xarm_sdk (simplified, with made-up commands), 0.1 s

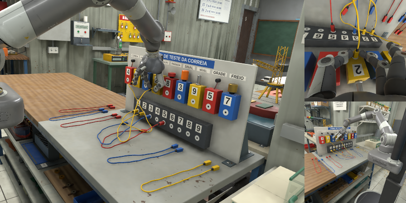R 760 35 218, 33 25 -91, -16 97 21, 17, tips 0 -18 174, 30 96 175, 0 22 177, -30 98 175. Base. Camera -18 -828 467, 65 71 -27, 75 -65 9
arm.set_servo_cartesian([759.6, 34.9, 218.3, 167.2, 21.1, -175.5])
arm.set_gripper_position(94)
arm.move_thumb(0.0, -18.5, 174.5)
arm.move_index(30.3, 95.5, 175.2)
arm.move_middle(0.0, 21.7, 176.6)
arm.move_ring(-30.3, 97.9, 175.3)
base.move(0.0, 0.0, 0.0)

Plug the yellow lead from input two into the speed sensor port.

arm.set_servo_cartesian([750.3, 22.3, 242.1, 167.2, 21.1, -175.6])
arm.set_gripper_position(93)
arm.move_thumb(0.0, -19.1, 174.7)
arm.move_index(30.3, 96.1, 175.0)
arm.move_middle(0.0, 21.4, 176.4)
arm.move_ring(-30.3, 98.4, 175.0)
base.move(-0.1, 0.0, 0.0)
